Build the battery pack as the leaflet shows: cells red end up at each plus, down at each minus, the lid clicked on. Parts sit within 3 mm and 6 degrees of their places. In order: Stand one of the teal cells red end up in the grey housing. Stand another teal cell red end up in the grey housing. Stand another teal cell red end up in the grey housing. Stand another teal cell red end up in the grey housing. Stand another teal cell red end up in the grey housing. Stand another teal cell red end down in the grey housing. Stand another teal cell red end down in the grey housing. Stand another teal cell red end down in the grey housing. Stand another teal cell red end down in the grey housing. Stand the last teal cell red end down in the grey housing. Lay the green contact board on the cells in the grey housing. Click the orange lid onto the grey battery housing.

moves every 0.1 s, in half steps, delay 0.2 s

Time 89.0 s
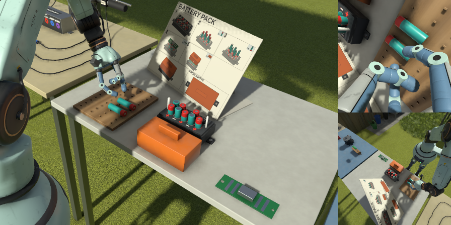C537 R474650477547581464436559549034t500528602i520512646m480511647e440534442

R500530500
R500524500
R500516500
R500508500
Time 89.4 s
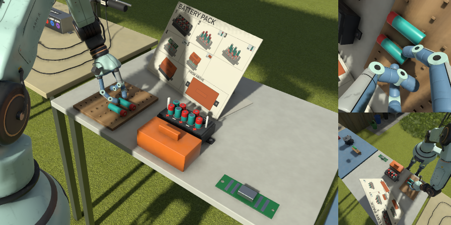C537 R474657477546581464436558549034t500528603i520512646m480511647e441538445

hold
hold
hold
Ri492495500m508495500
Ri485492493m516491492
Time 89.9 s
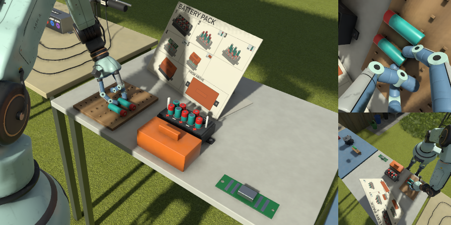C537 R474658477546581465436558550034t500528603i520512646m480511647e441539445

Ri484491492m516491492
Ri484492491m516492491
Ri482495491m518496491
Ri481498491m519499491
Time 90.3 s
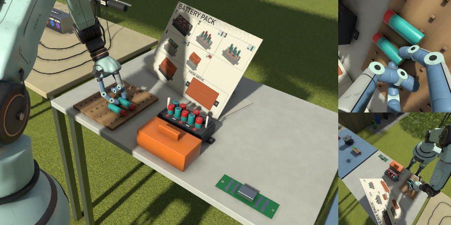C537 R474658477546581465436558549025t500528602i516505645m485504645e441539445

hold
hold
hold
hold
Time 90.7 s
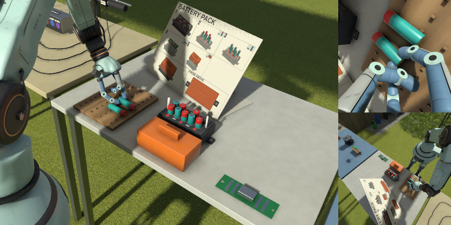C537 R474658477546581465436558550024t500528603i516506645m485503644e441539445

R503474501
R506446500505504503500
R519436500521520514500
R535438499539538525500
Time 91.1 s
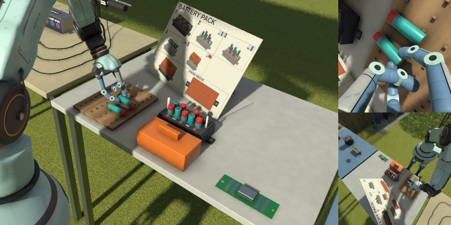C537 R475654477546582465436558550024t500528602i516506645m485503644e441537444

R549448501549548531500
R552460500551552530500
R555470502552554526500
R557478501552554519500
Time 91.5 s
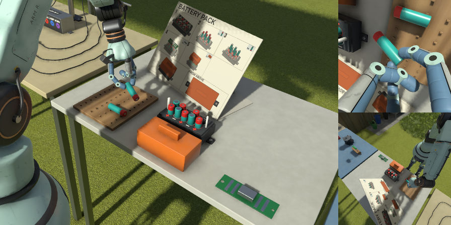C537 R483642478518597486450522584024t500528603i516507645m485503644e450522426

R556484499551556515500
R554486500550558512500
R556486497547560504500
R557488495545564496500
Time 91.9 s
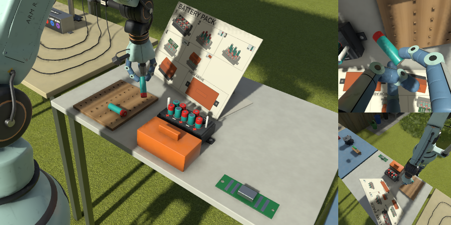C537 R495638479507598520490481598024t500528602i516507645m485503644e456516414

R556488491541566489500
R556486484536568487500
R555484474536568487500
R553484469537568484500
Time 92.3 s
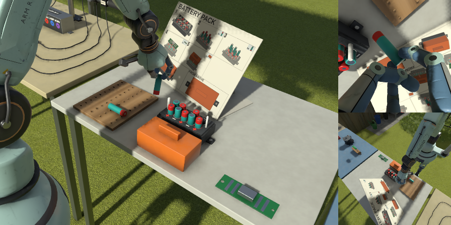C537 R508635477529587540534452581024t500528603i516507645m485503644e456513409

R549484455536568480500
R545484442528568476500
R542484432519568473500
R538490427507566470500
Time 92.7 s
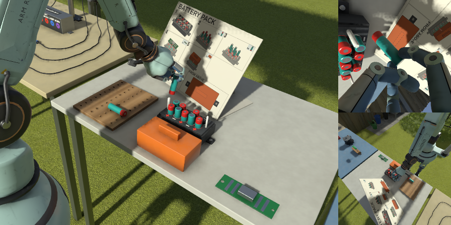C537 R520630468560570538557429541024t500528602i516507645m486503644e455512408

R529506438497552478500
R520518458494536487500
R510516480496518493500
R503508495497506497500
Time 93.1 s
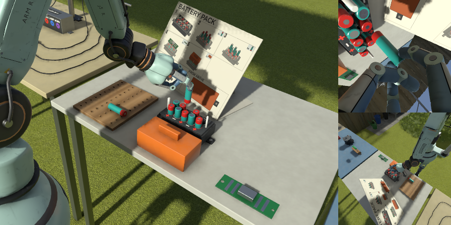C537 R528630453581558511556419517024t500528603i516507645m486503644e456516414

hold
R499500503
R499502503
R498516501
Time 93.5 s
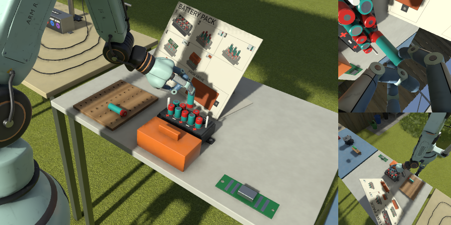C537 R528631453582557508555418517024t500528602i516507645m486503644e457517416

R500528500500498500500
R501532502
R500532500
R500526500
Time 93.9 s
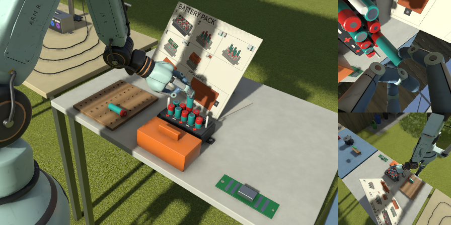C537 R528635453582557508555419517024t500528603i516507645m486503644e458519418

R500520500
R500516500
R500518500
R500524500
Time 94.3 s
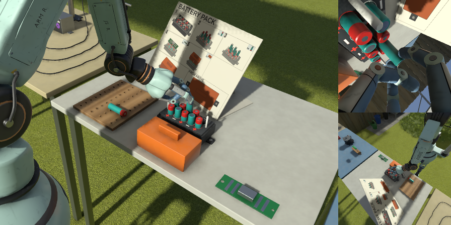C537 R528641453582557509555419517024t500528602i516507645m486503644e461523422

R500528500
R500522500
R500514500
hold
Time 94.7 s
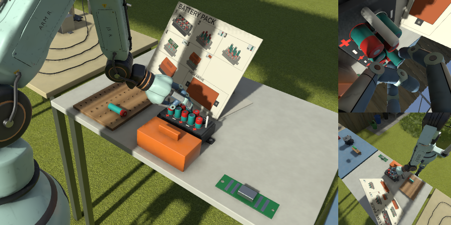C537 R528646453582557509555419517024t500528603i516507645m486503644e463527425

hold
hold
Ri508505500m493504499
Ri508504499
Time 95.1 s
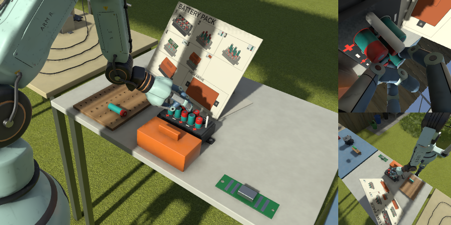C537 R528647453582557509555419517024t500528602i516507645m486503644e464528426

Ri507504498m493504499
Ri505503500m491506500
Ri500501502m497504502
Ri498501503m500504503
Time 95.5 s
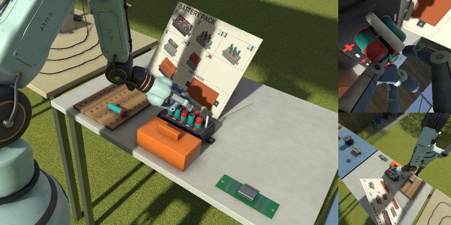C537 R528647453582557509555419517034t500528602i522510644m480507643e464528426

Ri496500502m503502503
hold
Rm503500501
hold
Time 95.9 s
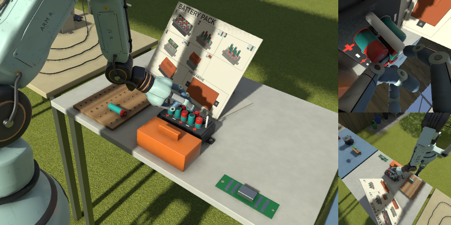C537 R528647453582557509555419517035t500528603i521512646m479511646e464528426

hold
hold
R487478504501496502500
R471458507500486508500
R445462511499464523500
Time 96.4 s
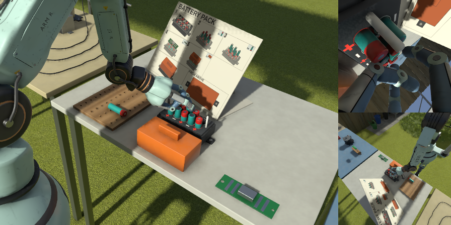C537 R527645453581558510556419518033t500528603i520511646m480511647e462526425

R424480518497442539500
R419494517487432544500
R423500516475430539500
R431502515466428532500
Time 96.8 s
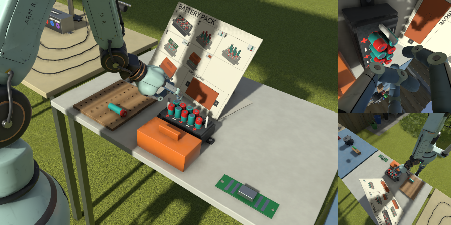C537 R512640457557575533562434543033t500528602i520511646m481511647e456513410

R440502515460428525500
R444502516457426522500
R443502520459426521500
R444504522457426516500
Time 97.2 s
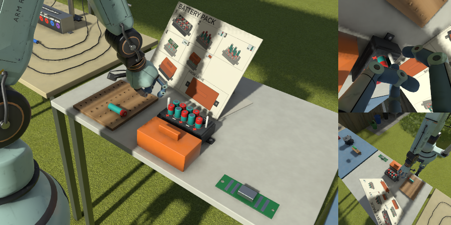C537 R499641460526591532542460581033t500528603i520511646m481511647e453510405

R446506521453426511500
R449508518450430501500
R451508518450432493500
R448508516449434485500
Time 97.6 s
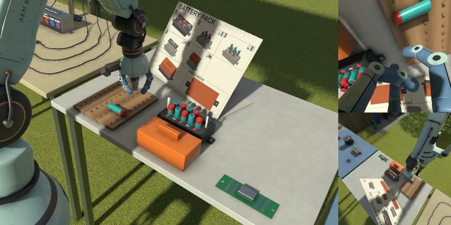C537 R485642463506600503486498599033t500528602i520511646m481511647e453514413

R447510517447436479500
R442514516450438474500
R442518516454440473500
R454524513466454477500
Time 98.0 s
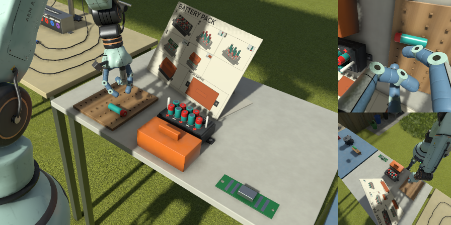C537 R476644466523594474448534578033t500528603i520511646m481511647e448519424

R465528509478472484500
R482518504489486491500
hold
hold
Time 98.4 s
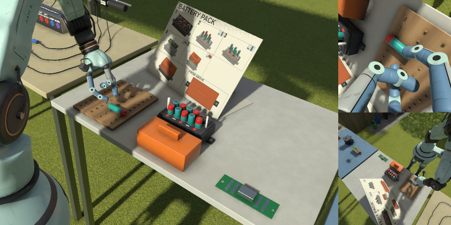C537 R467649468547581464436559549033t500528602i520511646m481511647e437529438

hold
hold
R500516500
R501532497
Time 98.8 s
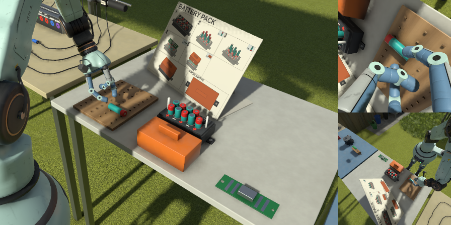C537 R467649468547581464436559549033t500528603i520511646m481511647e437529438

R501536497
R500532500
R500524500
R500516500
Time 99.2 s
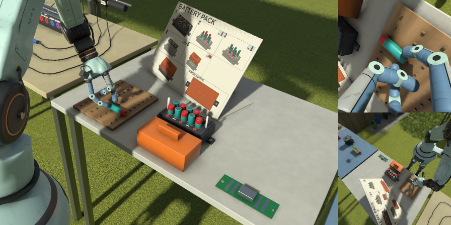C537 R467656468547581464436559549033t500528603i520511646m481511647e438533441

R500508500
hold
hold
Ri492496501m508495500
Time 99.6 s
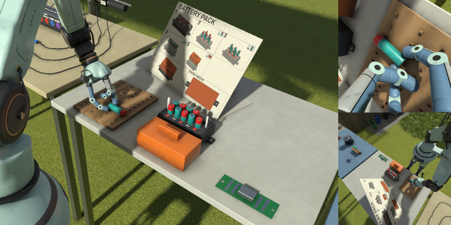C537 R467658468547581464436559549033t500528602i520511646m481511647e438534442

Ri484491492m516491492
Ri484491492m516491492
Ri484491491m517492491
Ri483495491
Ri481498491
